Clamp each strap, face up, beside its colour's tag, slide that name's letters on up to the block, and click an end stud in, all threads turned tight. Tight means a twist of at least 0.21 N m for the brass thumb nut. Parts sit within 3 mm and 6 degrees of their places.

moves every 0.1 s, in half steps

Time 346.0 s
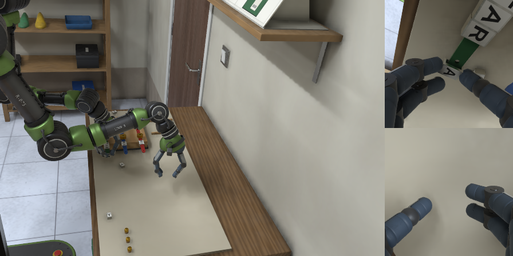C531 R494712517493598481400493502035t500473646i512526647m488525647e402671494 L431726562510595469581511558015t500520645i512485646m488489646e327677589

L489500538
L485500543
L487498539
L490500526
L494500515
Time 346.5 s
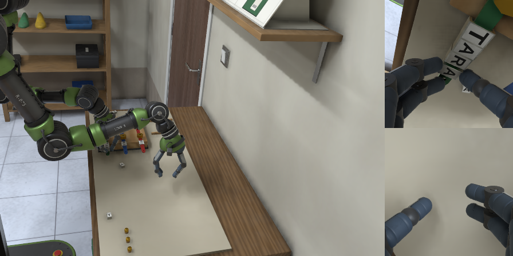C531 R494712517493598481400493502035t500473646i512526647m488525647e402671494 L429726569510594469581511558015t500520645i512485646m488489646e323676588

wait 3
Lt500498500i500503499
Lt500499500i500501500
Lt500501500i500499500m500499500
Lt500502500i500498500m500497500
Lt500504500i500497500m500496500
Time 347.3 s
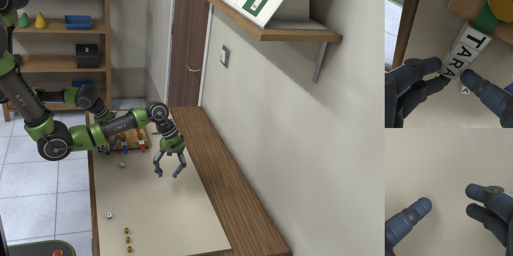C531 R494712517493598481400493502035t500473646i512526647m488525647e402671494 L428727570510595469581511558017t500521645i512484646m488489645e323676588

L499498498t500505500i500496500m500495500
Lt500506500i500492500m500489501
Lt500503500m500489501
hold
hold
